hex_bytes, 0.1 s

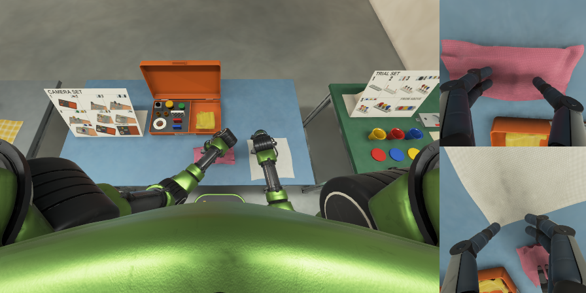R 201 879 342, 0 100 5, -23 5 -97, 41, tips 0 -30 146, 12 28 147, -12 28 147. L -37 917 309, 1 100 0, -100 1 1, 67, tips 0 43 146, 12 -42 147, -12 -42 147. Base. Head 0 69. Camera 953, 0 93 36, 100 0 0

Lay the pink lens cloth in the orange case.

8077ED7FD800800800AA080080080080080080080080080080680381380080080075A800800800800800800800800800800800800800800
